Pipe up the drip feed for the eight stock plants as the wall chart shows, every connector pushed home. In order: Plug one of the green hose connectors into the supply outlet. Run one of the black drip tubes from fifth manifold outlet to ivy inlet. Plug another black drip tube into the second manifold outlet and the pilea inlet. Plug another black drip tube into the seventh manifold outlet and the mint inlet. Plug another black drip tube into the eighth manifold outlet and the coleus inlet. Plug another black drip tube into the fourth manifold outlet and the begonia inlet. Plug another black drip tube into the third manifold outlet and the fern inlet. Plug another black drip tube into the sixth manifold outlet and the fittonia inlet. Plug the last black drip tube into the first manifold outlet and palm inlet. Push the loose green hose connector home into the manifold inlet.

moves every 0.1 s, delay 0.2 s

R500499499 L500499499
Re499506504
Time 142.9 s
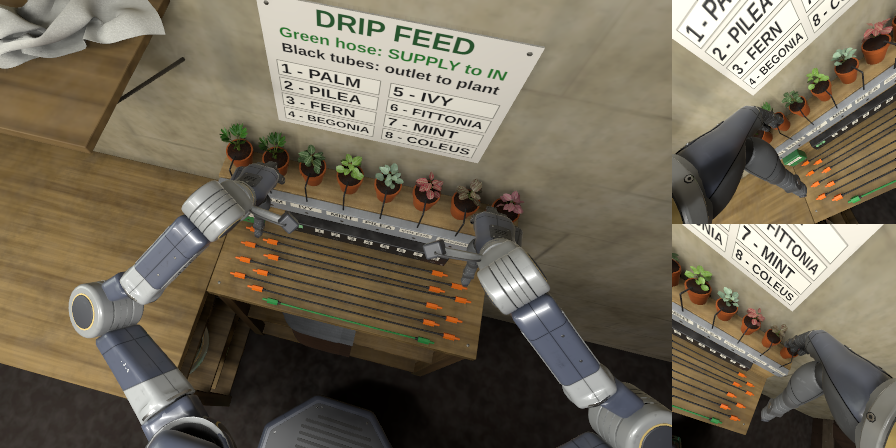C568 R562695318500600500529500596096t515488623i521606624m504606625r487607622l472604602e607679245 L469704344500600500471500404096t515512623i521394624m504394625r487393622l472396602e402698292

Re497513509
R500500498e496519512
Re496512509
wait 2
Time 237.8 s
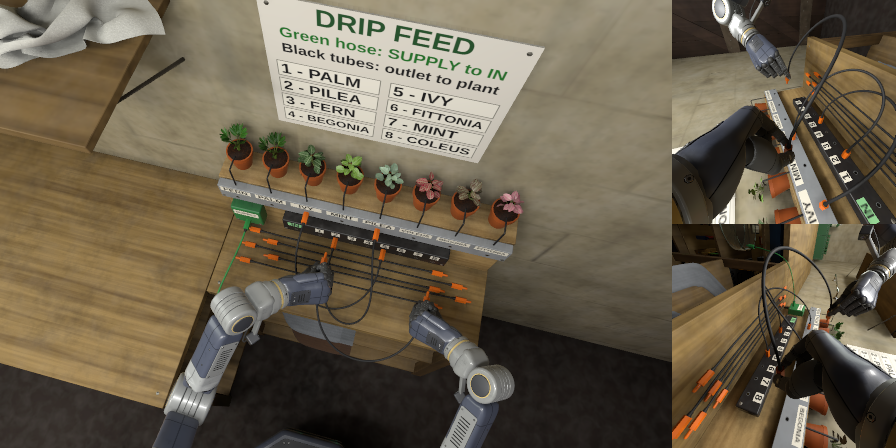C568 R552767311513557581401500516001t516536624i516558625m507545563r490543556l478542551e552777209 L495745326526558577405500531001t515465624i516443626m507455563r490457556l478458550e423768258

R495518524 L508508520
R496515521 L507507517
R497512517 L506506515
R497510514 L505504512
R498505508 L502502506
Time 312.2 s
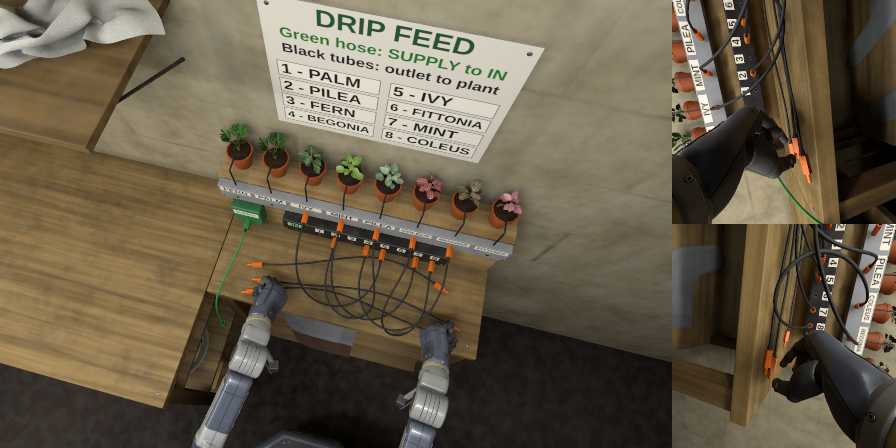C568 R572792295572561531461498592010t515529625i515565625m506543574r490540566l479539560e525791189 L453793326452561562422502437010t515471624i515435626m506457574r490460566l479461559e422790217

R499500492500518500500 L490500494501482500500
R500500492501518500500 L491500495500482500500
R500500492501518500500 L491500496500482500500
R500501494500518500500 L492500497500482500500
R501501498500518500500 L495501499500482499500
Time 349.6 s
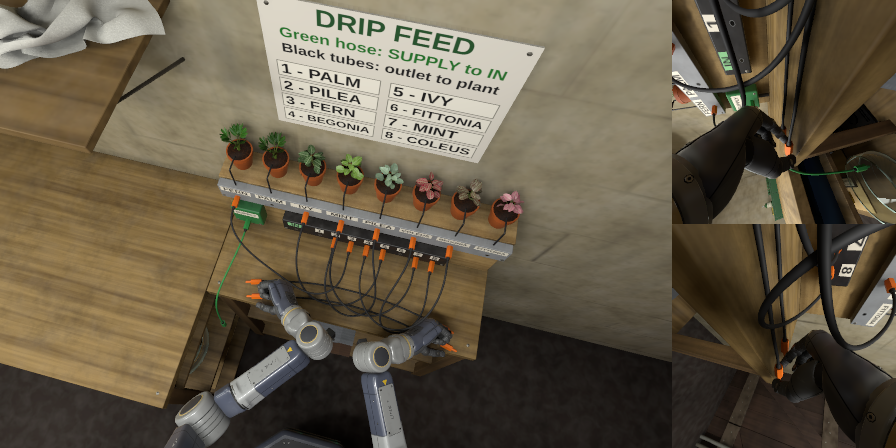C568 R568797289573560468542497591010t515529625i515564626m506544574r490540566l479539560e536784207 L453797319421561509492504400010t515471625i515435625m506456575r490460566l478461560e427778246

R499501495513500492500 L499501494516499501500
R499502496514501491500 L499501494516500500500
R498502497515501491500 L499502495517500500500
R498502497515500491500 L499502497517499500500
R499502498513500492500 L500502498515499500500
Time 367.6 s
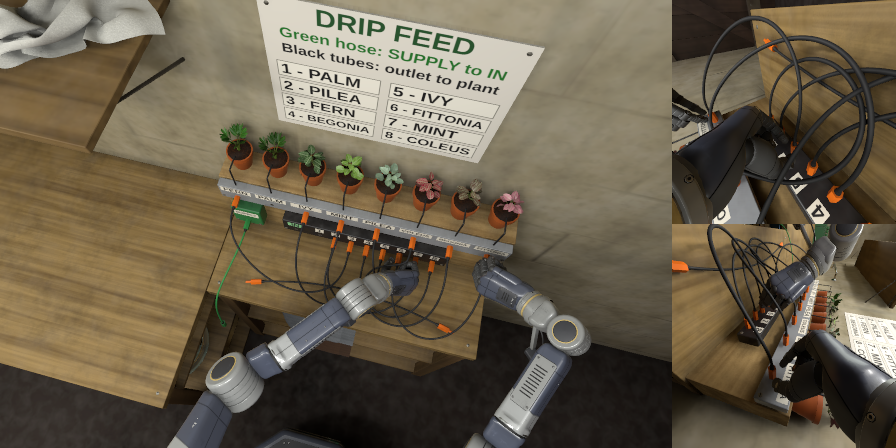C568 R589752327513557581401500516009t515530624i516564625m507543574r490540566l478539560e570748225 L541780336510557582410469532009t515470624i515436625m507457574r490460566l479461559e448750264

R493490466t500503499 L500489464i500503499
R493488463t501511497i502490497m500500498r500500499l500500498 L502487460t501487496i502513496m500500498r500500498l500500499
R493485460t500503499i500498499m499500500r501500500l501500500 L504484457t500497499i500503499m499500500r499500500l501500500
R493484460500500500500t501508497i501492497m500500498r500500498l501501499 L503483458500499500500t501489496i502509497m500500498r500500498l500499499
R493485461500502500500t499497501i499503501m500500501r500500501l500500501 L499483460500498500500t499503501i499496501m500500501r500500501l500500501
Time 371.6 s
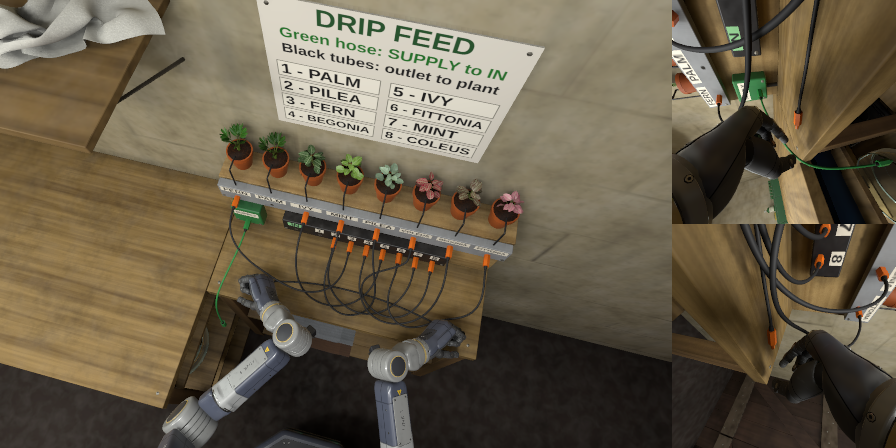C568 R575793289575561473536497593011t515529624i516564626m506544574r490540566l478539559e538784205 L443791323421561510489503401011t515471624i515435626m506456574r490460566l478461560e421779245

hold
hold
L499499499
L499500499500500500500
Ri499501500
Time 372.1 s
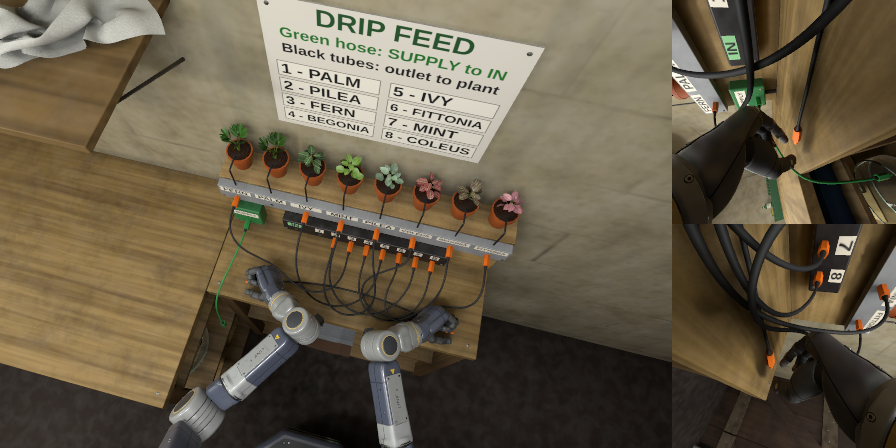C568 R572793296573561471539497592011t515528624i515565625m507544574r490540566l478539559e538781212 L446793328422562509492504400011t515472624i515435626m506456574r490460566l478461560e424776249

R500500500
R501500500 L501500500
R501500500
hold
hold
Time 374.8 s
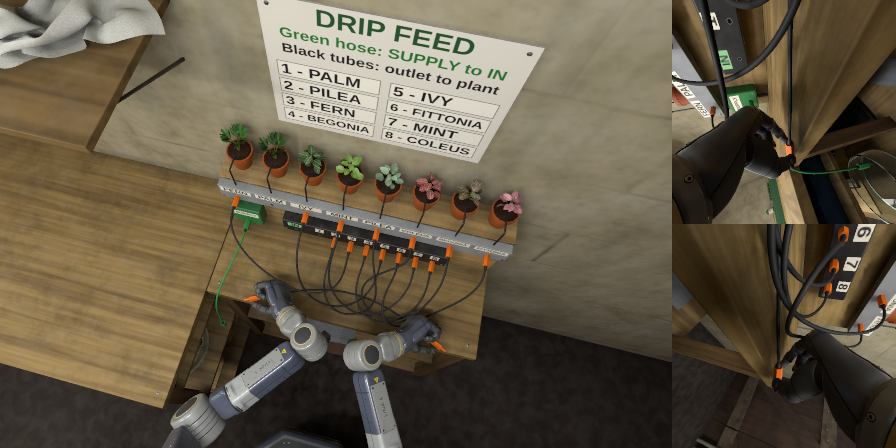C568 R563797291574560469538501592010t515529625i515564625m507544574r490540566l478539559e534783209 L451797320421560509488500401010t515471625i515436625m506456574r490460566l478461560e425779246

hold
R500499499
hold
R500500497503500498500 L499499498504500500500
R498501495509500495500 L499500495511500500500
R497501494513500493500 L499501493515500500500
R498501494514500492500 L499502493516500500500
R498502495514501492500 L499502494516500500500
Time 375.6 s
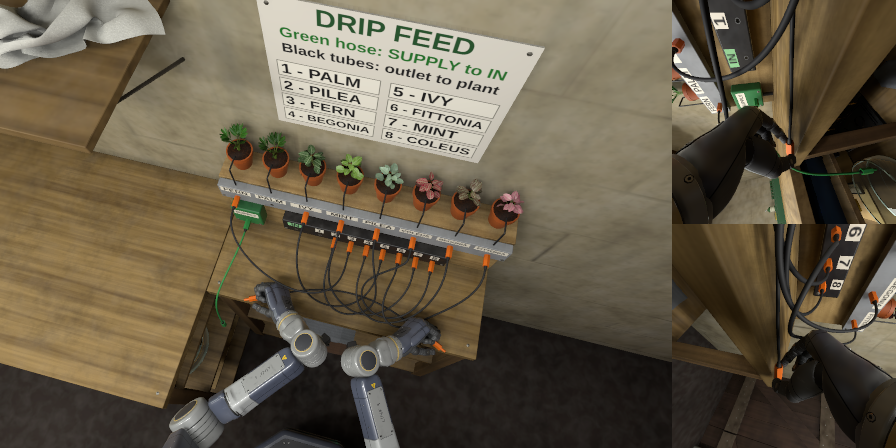C568 R562797290577559475538490592010t515529625i515565626m507544574r490540566l478539559e534785206 L451797319421559516488511401010t515471625i515436625m506456574r490460566l478461560e424780243

R498502496514501492500 L499502495516500500500
R499502497514500492500 L499502496516499499500
R499502497514500492500 L500502497516499499500
R499501497511500494500 L500501498512500500500
R499501498505500497500
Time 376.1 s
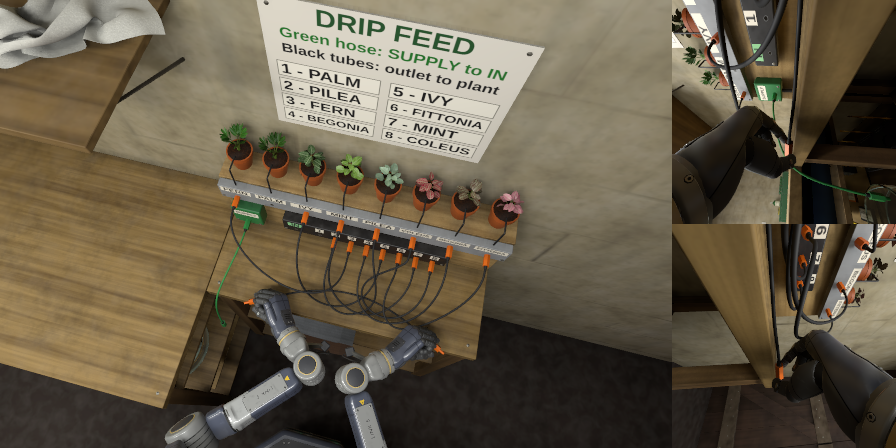C568 R562798288585552489535461585010t515529625i515565626m507544574r490540566l478539559e532788197 L450798317421552532489540409010t515471625i515436625m506456574r490460566l478461560e421784236

L500500499501500500500
R500499500
Rt500505500i501494500 Lt500495500i500503501
hold
Rt500505500i501494500 Lt500495500i500505500
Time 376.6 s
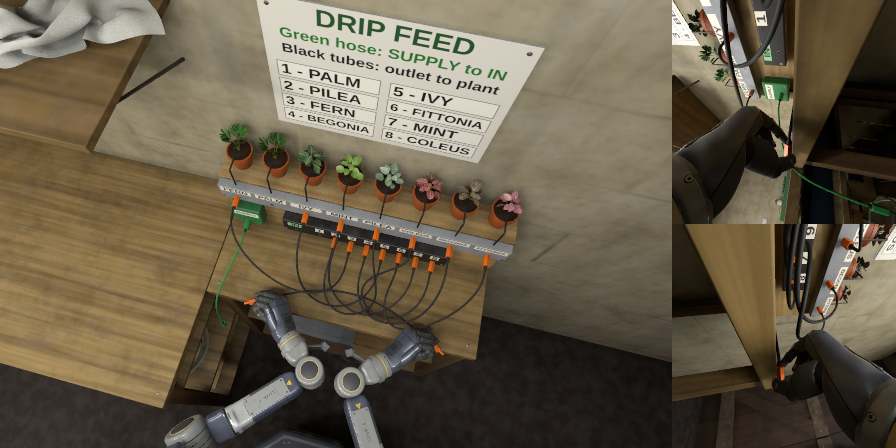C568 R562798288587549493533453582009t515530625i516564626m507544574r490540566l478539559e532789195 L451798317421549536489547412009t515470625i515436625m506456574r490460566l478461560e420785235

Rt500505500i500499500 Lt500495500i501507500
Rt500504499i500494499 Lt500495500i500502500
Rt501511497i502487496m500500498r500500498l501500498 Lt500497499i501505499
Rt502516494i503481493m500500497r500500497 Lt501492497i502511496m500500498r500500498l501500498
Rt501517494i503481493m500500497r500500497l501500497 Lt501487495i502517494m500500497r500500497
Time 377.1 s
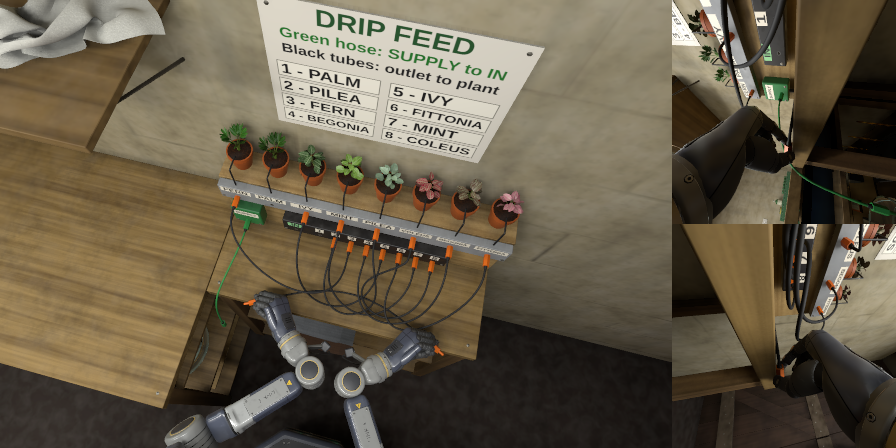C568 R562798288587550493533453582003t515534625i516560626m507544574r490540566l478539559e532789195 L451798317421549536489547412002t515465625i515439627m506456574r490460566l478461560e420785235

Rm500500497r500500497 Lt502485494i503517493m500500497l501500497
Rm500500497r500500497l501500498 Lt502483494i503517494m500500497r500500497l501500497
R499498498m500500497r500500497l500500498 L499498499m500500497r500500497
R499495497m500500497r500500497l500500498 L499495497m500500497r500500497l500500498
R499492495 L498492495m500500497r500500497l500500498
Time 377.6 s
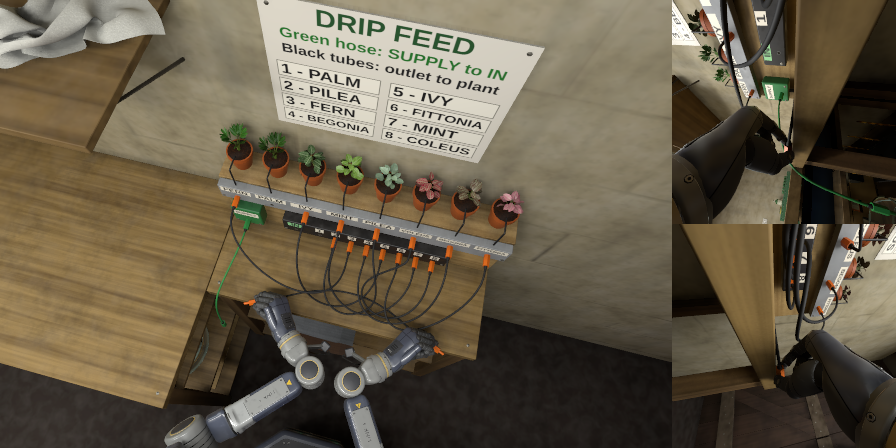C568 R562798288587550493533453582001t514535624i516558626m507544569r490540561l479539555e532789195 L451798317421549536489547412000t515464624i516441626m506456570r490460562l479461556e420785235

R498490492m500500497r500501497l500501498 L498490492
R497489490 L497488490m500500497r500499497l500499498
R497488488m500500497l500501498 L496488489
R498490490 L497491490m500500497l500499498
Rm500501498r499501499l500501499 L499495495
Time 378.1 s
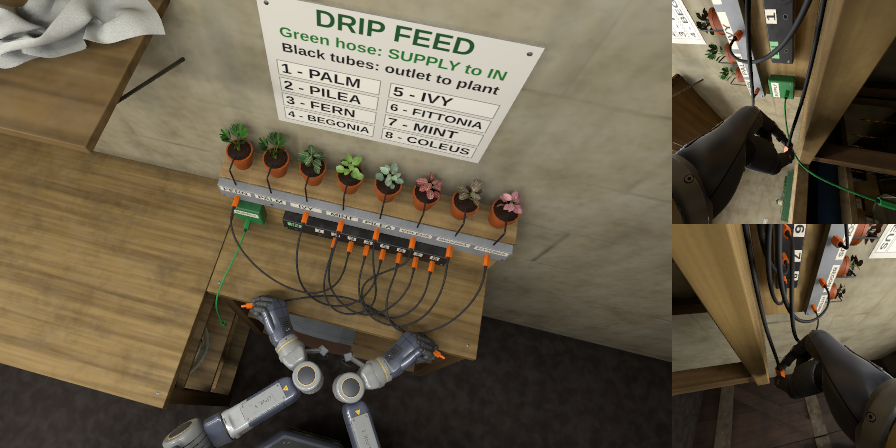C568 R560793284586550493533453582001t513535624i516557626m507544565r490541557l479540552e531790191 L449793313421550536489547412001t515464624i516441626m507456566r490459558l479460553e419786232

Lm500499498r499499499l500499499
hold
R499499499r500502499
L499499498m500500499r500498499l500499499
R494494496498494500500t503518494i503482493 L498492494498506501500
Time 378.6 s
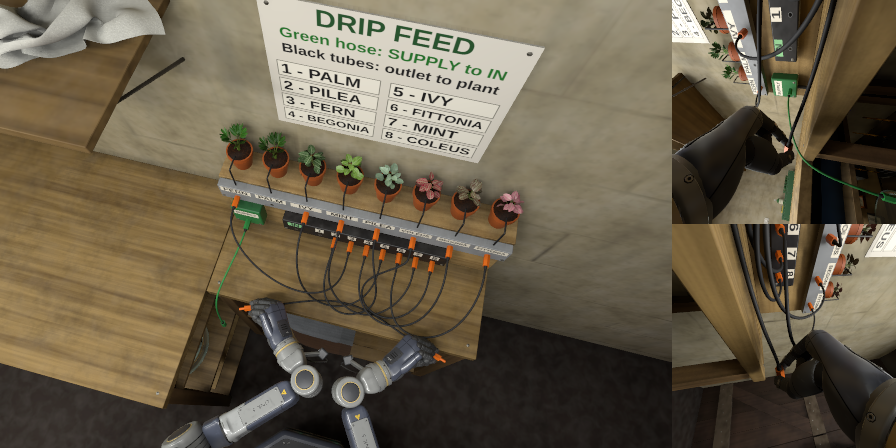C568 R560792283587550493533453582002t513535624i516557626m507545563r490541557l478541551e530790190 L449792312421549536489547412001t515464624i516441626m507455563r490459556l478459551e419786231

R488488492495487501500 L498483490495513501500t503482494
R485485489494483502500 L497477486494516501500
R484484489494483502500 L496475485495517502500
R485484489494483501500 L496476487495518502500
R486485490494482501500 L496477488494518502500
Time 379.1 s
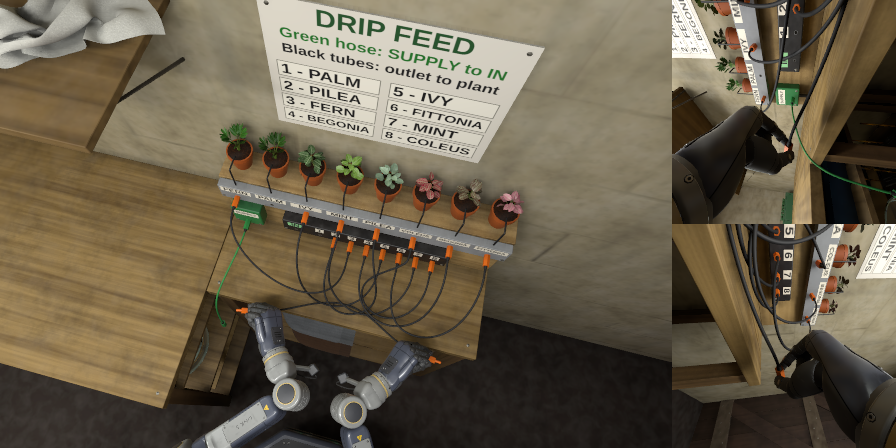C568 R555787280586551506517460590002t513535625i516557626m507545563r490543556l478541551e528791182 L448784308428551547472540413001t515464624i516441626m507455563r490457556l478458550e415789222

R486485490494482502500 L497476487494517502500
R485484490494483502500 L496476487494517502500
R481483494494483500500 L495476490495517503500
R476483499494483499500 L495475494496517503500
R470483505494483499500 L495474499496518504500
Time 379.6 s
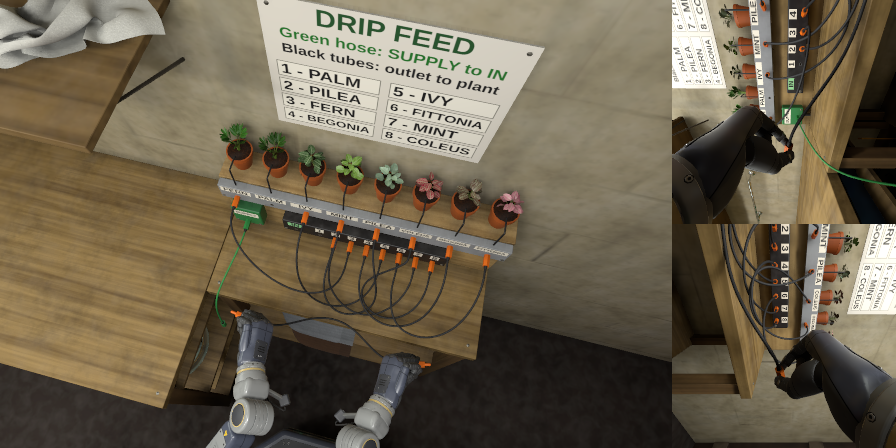C568 R546778276578556528487471595002t513535624i516557626m507545563r490543556l478541551e522791169 L447772301445556562442529424001t515464624i516441626m507455563r490457556l478458550e416792203

R465482510495482498500 L495473502496518505500e483497534
R462482513495482497500t505519493l500501500 L496472504496518505500e475492545
R462482513494483497500 L495473504496518505500e471487548
R462481513494483498500 L496473503497518505500
R462482513495482498500 L496472504497517505500
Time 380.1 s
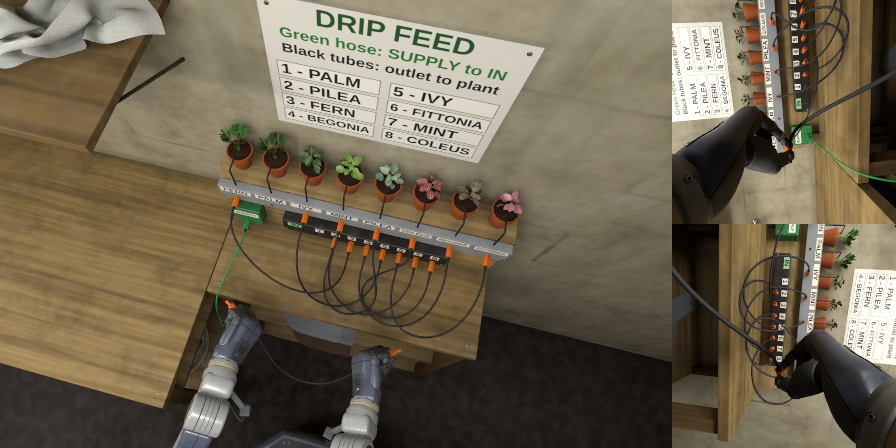C568 R525768282567556548452484586001t513535624i516557626m507545563r490543556l478542551e528791182 L445755303466557575416517448001t515464624i516441626m507455563r490457556l478458550e407788219

R465485514495482498500e516490542 L497475506497518505500
R470489516496483498500 L498480508497518504500
R476495518497484498500 L500486511498518503500
R481500520499484498500 L501491515500519503500
R485504521500484498500 L502495517500519502500
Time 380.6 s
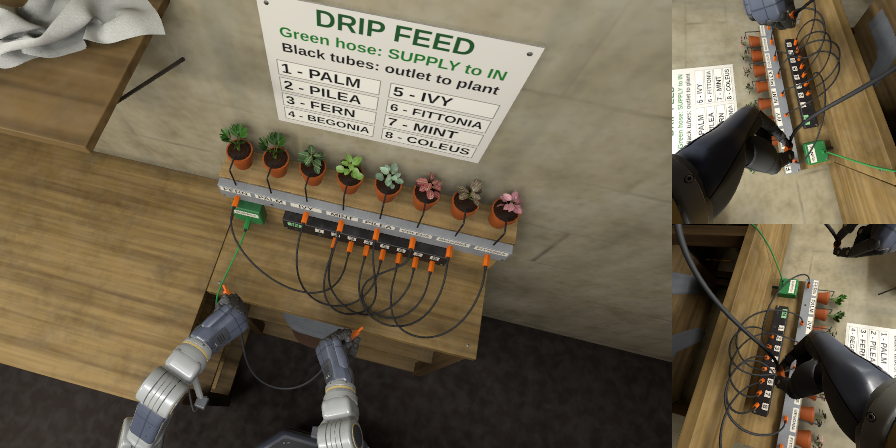C568 R508761290553558562428493569001t513535624i516557626m507545563r490543556l478542551e534787200 L444744307484558580403507476001t515464624i516441626m507455562r490457556l478458550e394779236

R487506522500484499500 L502497518500518501500
R487506522499484499500 L503497519501518501500
R488506522500484498500 L503497519501519502500
R488506523500484498500 L503497519501519502500
R487507523500484499500 L503498519501517502500t504482493i503517493
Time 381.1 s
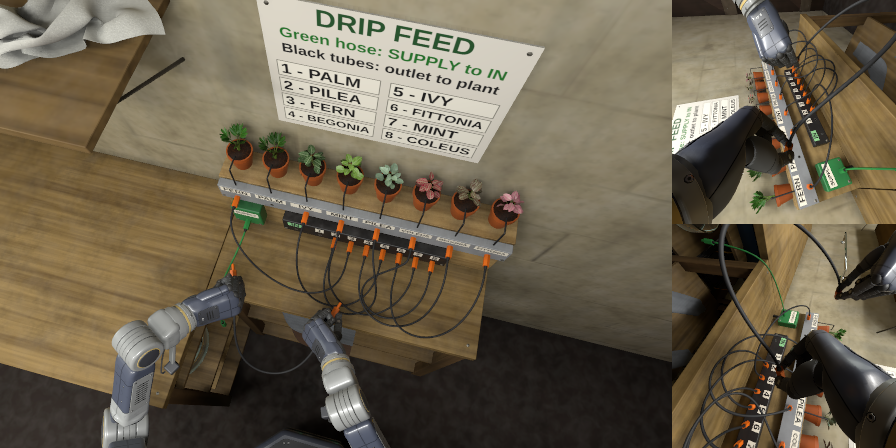C568 R498764303535557574410498544001t513535624i516557626m507545563r490543556l478542551e538783207 L446742318511558581401503511001t515464624i516441626m507455562r490457556l478458550e388771243

R489508525500487499500 L505500521501514501500
R491509527500491499500 L507503523501511501500
R492511531500494500500 L510507526500506501500
R493513534 L512511529500502500500
R495514534 L513513530
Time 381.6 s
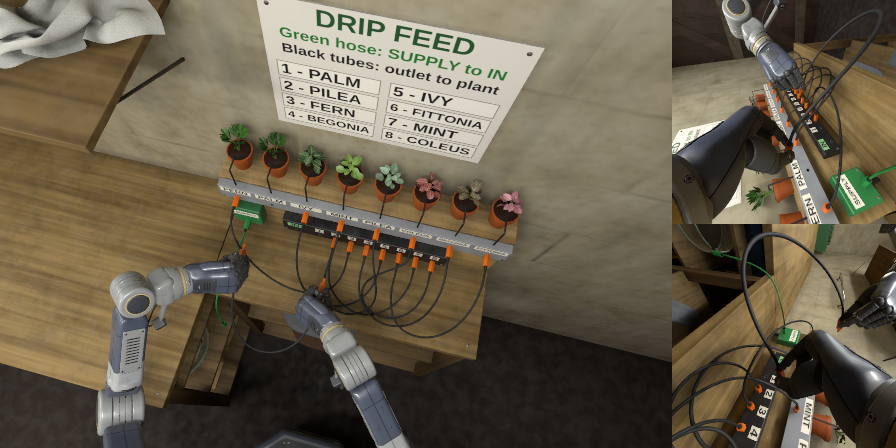C568 R491769318518557580402501522001t513535624i516557626m507545563r490543556l478542551e542777216 L449743330531557576407500537001t516464624i516441625m507455562r490457556l478458550e387763252

R495514534 L513512529
R496512531 L512510526e509489513
R496511527 L511509523
R497509523 L510508519
R497507519 L508506516
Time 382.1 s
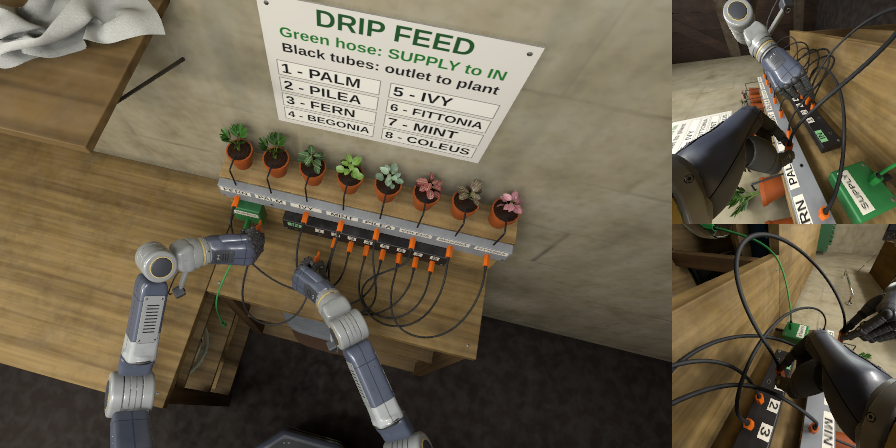C568 R488777339517557580402500521001t513535624i516557626m507545563r490543556l478542551e538768229 L456750348532557575408501538001t516464624i516441625m507455562r490457556l478458550e394757261

R498504511 L505503509
hold
hold
L500499498
hold
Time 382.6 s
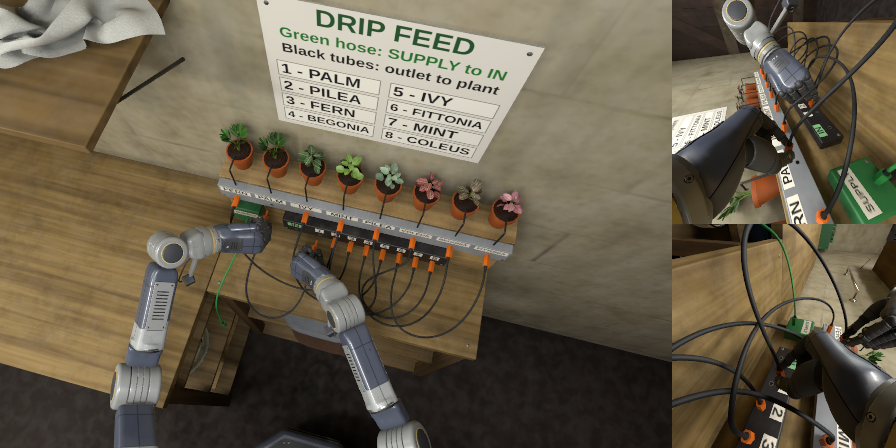C568 R487780345517557580402500521001t513535624i516557626m507545563r490543556l478542551e536765232 L458752353532557576408501538001t516464624i516441625m507455562r490457556l478458550e397755263

hold
R501500499
R501500498 L501499499
Lt504482494
hold
hold
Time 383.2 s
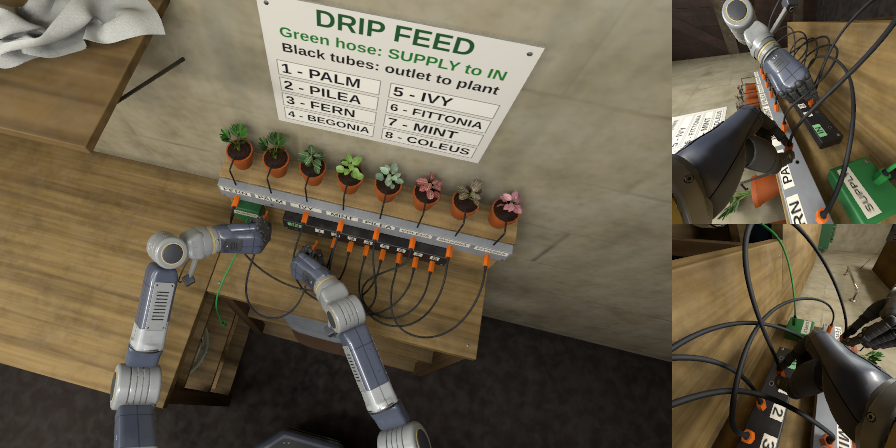C568 R487780344517557580402500521001t513535624i516557626m507545563r490543556l478542551e536765232 L458752353532557576408501538001t516464624i516442625m507455562r490457556l478458550e397755263

R502504502500501500500 L502504502
R503509506500502500500 L503509506
R503511507500502500500 L503511508
R503510507 L503510507
R502506505501501500500 L503506505
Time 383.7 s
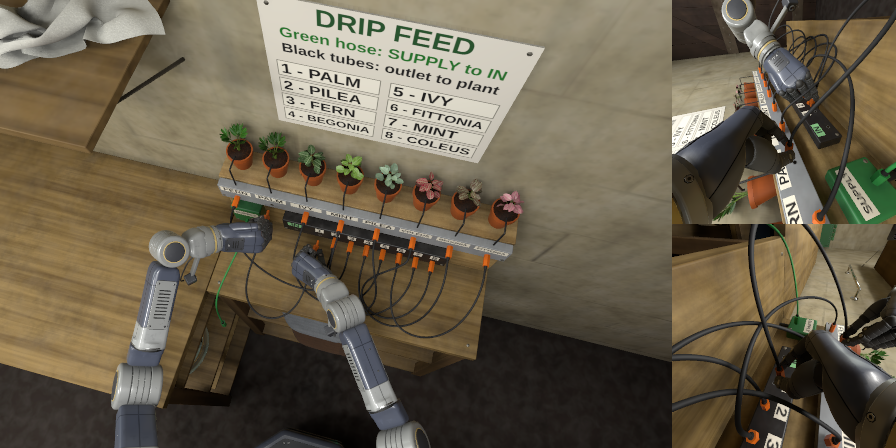C568 R487782346518557580402500522001t513535624i516557626m507545563r490543556l478542551e536765232 L459754355532557576408501538001t516464625i516442625m507455562r490457556l478458550e398755263

R502502503 L502502503
R501500501 L501499501
R501499500500500500500
hold
hold
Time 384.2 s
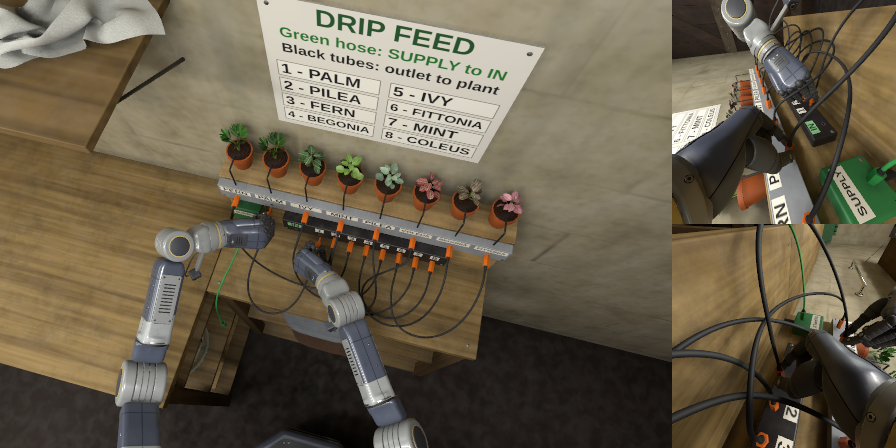C568 R488785349520557580403500524001t513535624i516557626m507545563r490543556l478542551e534764234 L460758358532557576408501538001t516464625i516442625m507455562r490457556l478458550e399755264

R500499498 Lt504481493i502516494
hold
hold
hold
hold
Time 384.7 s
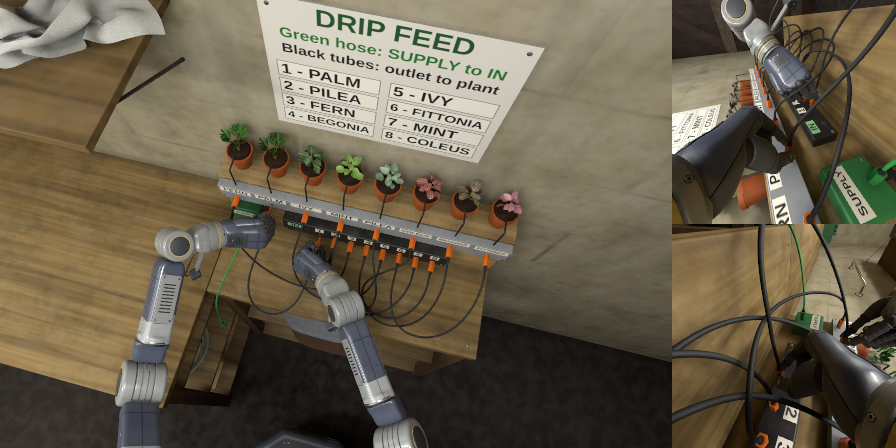C568 R488785349520557580403500524001t513535624i516557626m507545563r490543556l478542551e534764234 L460758358532557576408501538001t517464625i516442625m507455562r490457556l478458550e399755264

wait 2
R501499500500497500500 L501498500
R501499501500494500500 L501498501
R502499501500495500500 L502498502
R501499502 L502499502
R501499502 L501499502
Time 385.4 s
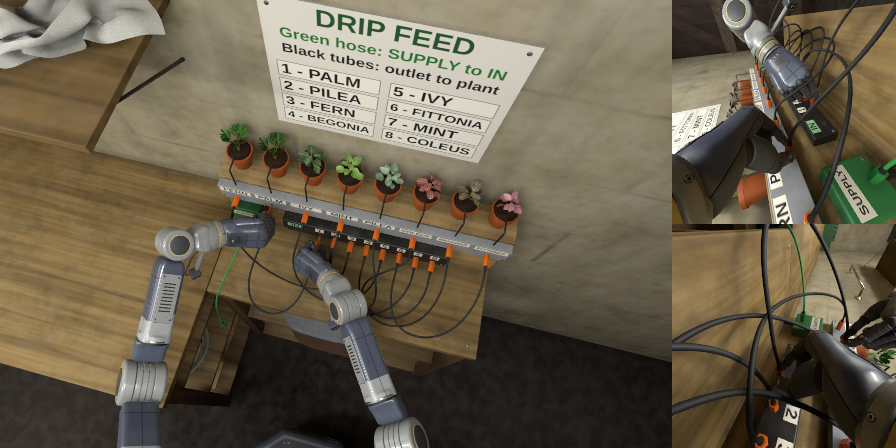C568 R488786350516557580402500519001t513535624i516557626m507545563r490543556l478542551e535763234 L460757358532557576408501538001t517464625i516442625m507455562r490457556l478458550e400754265

R501498502 L501499502
R502497502 L501497502
R501497501 L501496502
R502497502 L500496502t502481493
R503497503 L500497503
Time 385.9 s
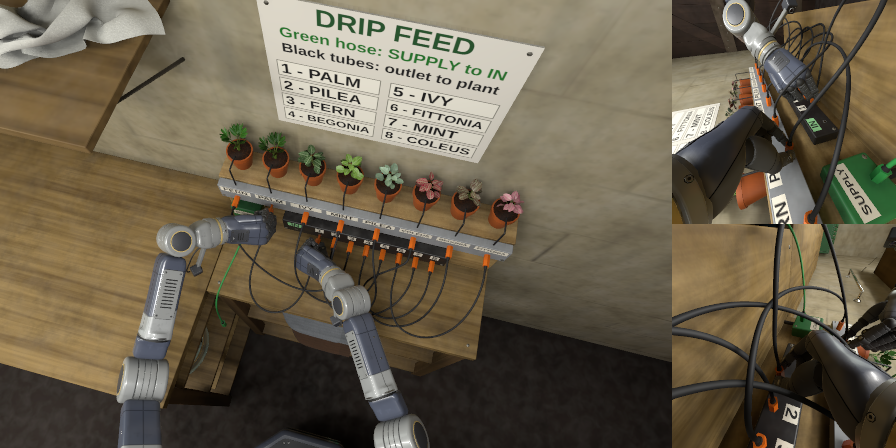C568 R489785351515557581402500517001t513535624i516557626m507545563r490543556l478542551e535761236 L460757360532557576408501538001t517464625i516442625m507455562r490457556l478458550e401753266

R503497503 L501498504
R503498503 L501499504
Rt502519494
hold
hold
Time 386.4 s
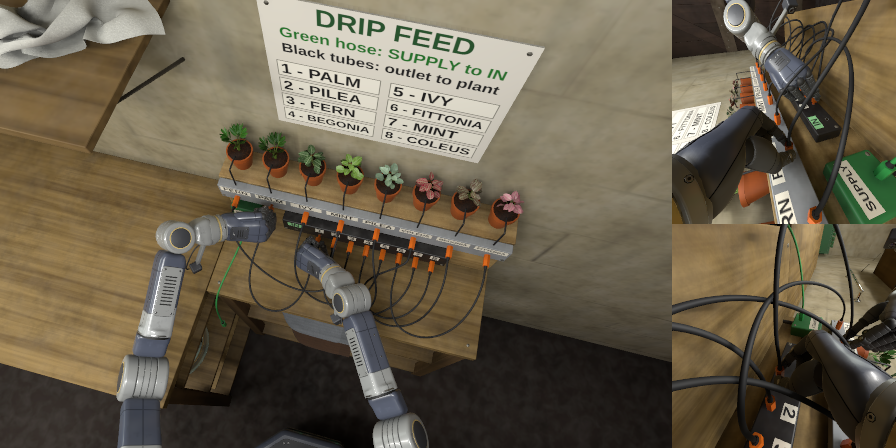C568 R489785352514558581401500517001t514535624i516557626m507545563r490543556l478542551e534760237 L460756361532557575408501538001t518464624i516442625m507455562r490457556l478458550e401751267

Lt500482493
hold
Rt503525490i504476489l501499500 Lt501475490i504522491m500500501r500500501l501500501
R503498500t505537481i507465480m500500501r500500501 Lt503464481i507534482
R503498501t506541478i508461476 L500499501t504460477i508537478
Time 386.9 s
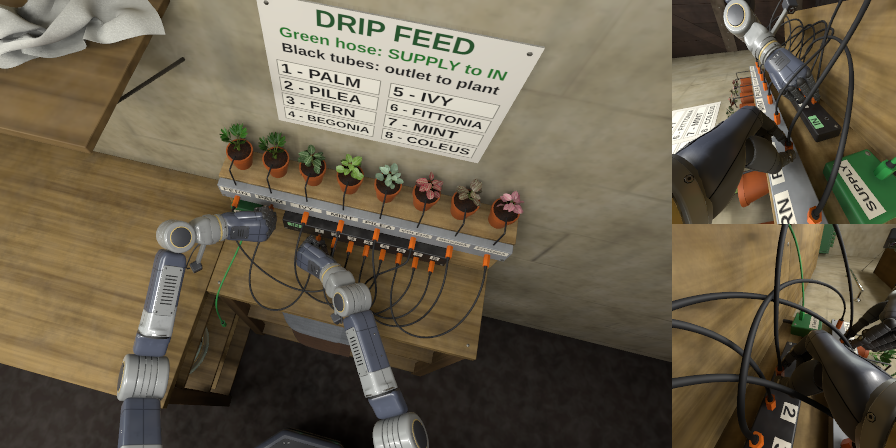C568 R489785353514558581402500517001t514535625i516557626m507545563r490543556l478542551e534760237 L460756362532557575408501538000t517464624i516442625m507455563r490457556l478458551e401751267

R503498502t507541477m499500500 L500499503i508538477
R504498504t508540478m500500499r500500499 L501499504r500500499
R504498505i508461475 L501499506t503462478m500500499
R505498506 L501500507
R505498508 L501500508
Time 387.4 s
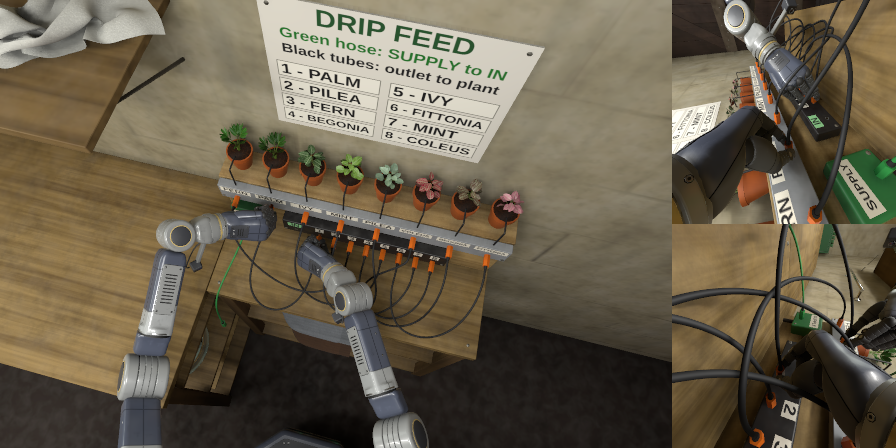C568 R490784353514558580401500517000t513536624i517557626m507545563r490543556l478541551e534759237 L460756362532558575408501539000t518462624i516441625m507455563r490457556l479458551e402750268

R506499509 L501500509
R506499509 L502500510
R506499508 L502500510t501464480
Lt502464479i509540476
hold
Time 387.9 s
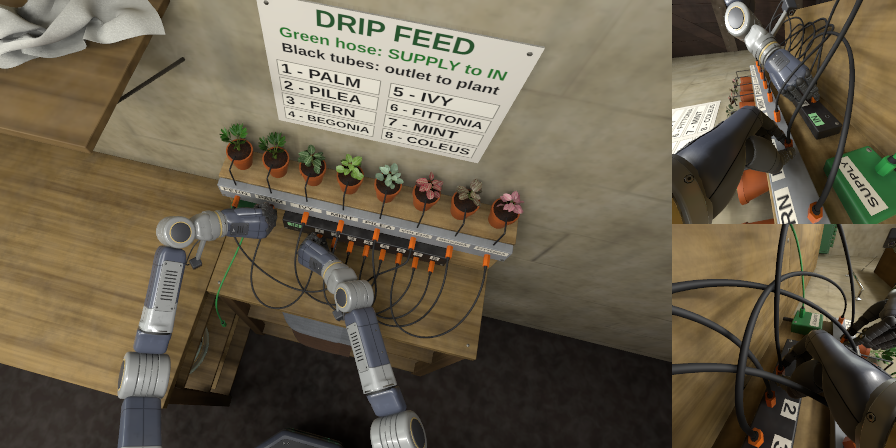C568 R490784354514558580401500517000t513537624i517557626m507545563r490543556l478541551e533758239 L460756364532558575408501539000t519460623i516440626m507455562r490457556l479458551e403749269

hold
R503499503 L501500503
R501499500 L501499500
R500499498 L500499498
R500499496 L500499496
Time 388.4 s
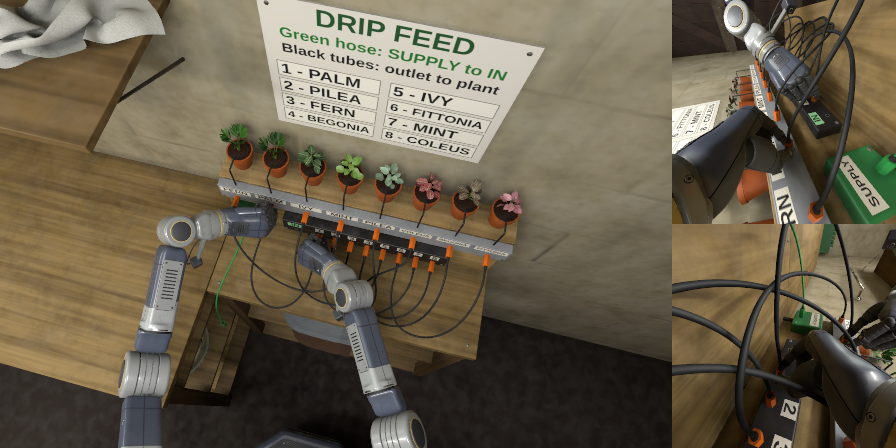C568 R490784354514558580402500517000t513537624i517557626m507545563r490543556l478541551e533758238 L461756364532557575408501539000t519461623i516440626m507455562r490457556l479458551e403748269

R500499496 L500499496
hold
hold
hold
R501498501 L501498501
R502498504t507531486i506468484 L502498504t501471486i506532485
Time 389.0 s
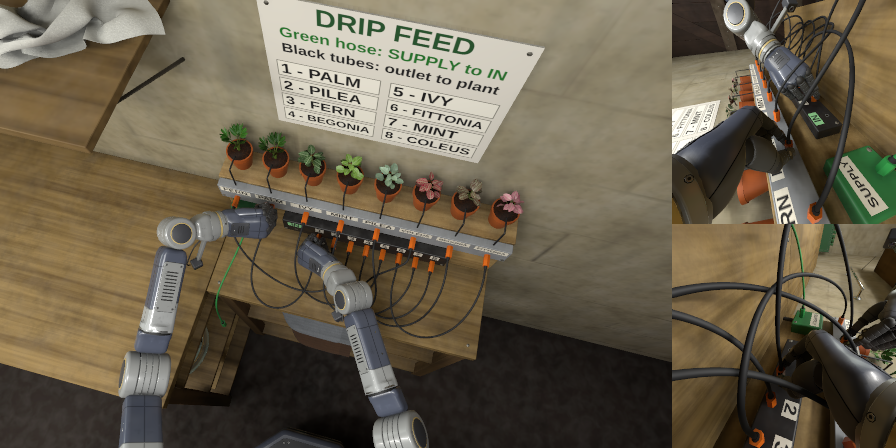C568 R490785354515557581402500518000t512537624i516557626m507545563r490543556l478541551e534759237 L460756364532557576408501538000t519461623i516440626m507455562r490457556l479458551e402750268

R502498502t502511497i501489496 Lt500490496i502512496
R501498500t500499500i500501500 L501499500t500501500i500499500
R501499499t500498500i500502500 Lt500502500i500498500
R501498498t500498499i500503500 L500498498t499503500i499497500
R500494496t500497499i500504499 L500494495t499504500i499497500
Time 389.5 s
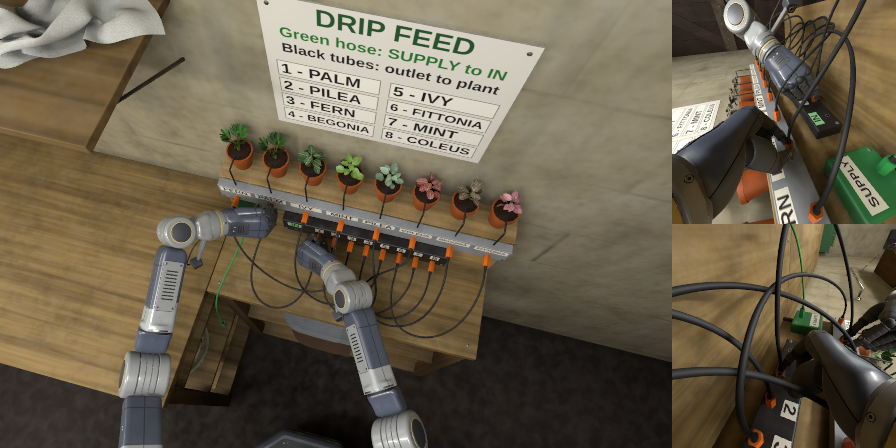C568 R490785354515558581402500518003t512534624i516559626m507545563r490543556l478541551e533759238 L461756364532557576408501538001t519463624i516438626m507455562r490457556l479458551e403750268

R499489492t501494500i499506499m500499505r500498504l500500503 L499490492t497507500i499496499m500501505r500502503l500502502
R498486487t502496501m500499504r500499504l500499503 L497487487i500499499m500501504r500503504l500501503
R498487482t503503501i500497501m499499510r500498509l500498508e510505493 L496487482t497498501i501506500m499501511r500502509l500502508e489502496
R498489477i500497500 L495489478t499490498i502512497m499500507r500501506l501501506
R498490473t501505500i500495500 L492490475t499498500i500502500m500500506r500500505l501501505
